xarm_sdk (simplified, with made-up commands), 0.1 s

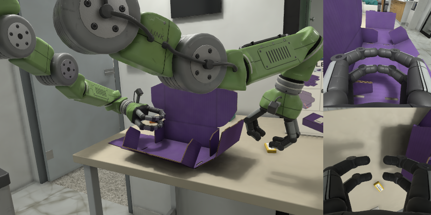R 490 -297 93, 2 32 -95, -2 95 32, 22, tips 18 -19 130, 18 18 129, -18 18 129, -18 -18 129. L 504 64 92, 2 -97 -26, -100 -3 4, 0, tips 18 7 130, 18 -6 130, -18 -6 130, -18 7 130. Base. Camera -179 -495 352, 76 61 -22, 62 -78 -6
right.set_servo_cartesian([490.3, -297.5, 92.9, 161.6, 1.3, -179.3])
right.set_gripper_position(147)
right.move_thumb(18.2, -19.4, 129.6)
right.move_index(18.4, 18.4, 128.8)
right.move_middle(-18.4, 17.9, 129.2)
right.move_ring(-18.4, -18.1, 129.1)
left.set_servo_cartesian([504.4, 64.2, 92.1, 171.4, -74.7, -80.2])
left.set_gripper_position(0)
left.move_thumb(18.2, 7.2, 130.0)
left.move_index(18.4, -5.7, 130.3)
left.move_middle(-18.4, -5.7, 129.5)
left.move_ring(-18.4, 7.3, 130.1)
base.move(0.0, 0.0, 0.0)

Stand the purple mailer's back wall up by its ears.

right.set_servo_cartesian([492.6, -283.5, 138.1, 164.5, 3.2, -179.7])
right.set_gripper_position(72)
right.move_thumb(18.2, -12.4, 126.7)
right.move_index(18.4, 7.4, 124.8)
right.move_middle(-18.4, 6.9, 124.2)
right.move_ring(-18.4, -7.1, 124.2)
left.set_servo_cartesian([504.2, 64.9, 90.8, 151.6, -73.8, -61.1])
left.set_gripper_position(1)
left.move_thumb(18.2, 6.0, 129.3)
left.move_index(18.4, -2.8, 129.1)
left.move_middle(-18.4, -5.2, 129.0)
left.move_ring(-18.4, 4.7, 128.8)
base.move(0.0, -0.1, 0.0)
